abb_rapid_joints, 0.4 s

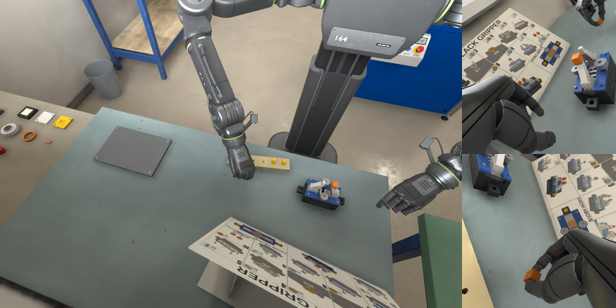R joints 94 58 -125 100 81 -22 6, 522 -236 43, -1 -1 -100, 76 65 -1, 3, tips 13 29 104, 14 51 105, 5 38 53, -8 34 48, -18 34 44. L joints 107 47 -137 109 30 -9 69, 525 131 102, 13 -18 -97, -69 69 -22, 13, tips 12 -21 105, 13 -58 106, 5 -36 62, -9 -34 56, -18 -33 50. Torso joints 771. Base. Camera 855 -166 677, -52 -18 -84, -30 95 -1
T_ROB_R: MoveAbsJ [93.6,57.6,-124.8,100.4,81.1,-21.8,6.4], vmax, fine, tool0;
T_ROB_R: g_MoveTo 2.9;
T_ROB_R: Set_thumb [12.7,28.7,104.2];
T_ROB_R: Set_index [13.9,50.6,105.2];
T_ROB_R: Set_middle [5.4,37.7,52.6];
T_ROB_R: Set_ring [-8.1,34.1,48.2];
T_ROB_R: Set_little [-18.0,34.3,43.7];
T_ROB_L: MoveAbsJ [106.8,47.1,-137.0,109.2,29.6,-8.8,69.1], vmax, fine, tool0;
T_ROB_L: g_MoveTo 13.4;
T_ROB_L: Set_thumb [12.4,-21.3,104.6];
T_ROB_L: Set_index [13.0,-58.3,105.6];
T_ROB_L: Set_middle [5.2,-36.3,61.9];
T_ROB_L: Set_ring [-8.7,-33.6,55.6];
T_ROB_L: Set_little [-18.1,-32.9,50.0];
Set_torso [771.3];
Set_base [0.0,0.0,0.0];

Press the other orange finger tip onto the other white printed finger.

T_ROB_R: MoveAbsJ [90.3,50.8,-112.0,112.2,49.1,-43.8,55.9], vmax, fine, tool0;
T_ROB_R: g_MoveTo 0.0;
T_ROB_R: Set_thumb [13.5,36.9,102.1];
T_ROB_R: Set_index [15.0,41.9,102.3];
T_ROB_R: Set_middle [5.4,37.2,53.3];
T_ROB_R: Set_ring [-8.1,34.6,47.6];
T_ROB_R: Set_little [-18.0,35.3,42.8];
T_ROB_L: MoveAbsJ [106.7,47.1,-137.0,109.1,29.5,-8.7,69.2], vmax, fine, tool0;
T_ROB_L: g_MoveTo 13.1;
T_ROB_L: Set_thumb [12.3,-21.4,104.6];
T_ROB_L: Set_index [12.9,-58.1,105.5];
T_ROB_L: Set_middle [5.2,-35.7,61.4];
T_ROB_L: Set_ring [-8.7,-33.6,55.7];
T_ROB_L: Set_little [-17.9,-32.9,50.1];
Set_base [0.0,-0.1,0.0];
